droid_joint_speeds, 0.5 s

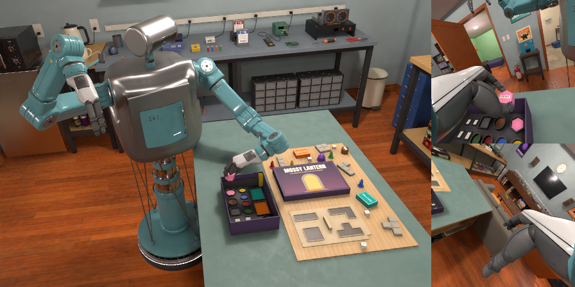R joints 114 45 -50 92 76 -115 38, 489 -287 474, 0 0 -100, 100 0 0, 96, tips 15 -12 123, 21 106 124, 4 106 125. L joints 52 23 -23 68 95 -98 -50, 491 139 106, -35 -38 -85, -18 92 -34, 16, tips 15 -26 124, 16 -68 125, 6 -45 63. Torso joints 307. Base. Camera 1437 -329 958, -76 33 -56, 44 90 -6

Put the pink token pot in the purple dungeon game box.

[0.00, 0.00, 0.00, 0.00, 0.00, 0.00, 0.00, 0.00, 0.000, 0.000, 0.000, 0.000, 0.000, 0.000, 0.000, 0.000, 0.000, -0.05, -0.08, -0.05, -0.31, -0.08, 0.07, -0.31, 0.99, 0.003, 0.000, 0.000, 0.000, 0.000, 0.000, 0.000, 0.000, 0.000, 0.000, 0.000, 0.000, 0.000]
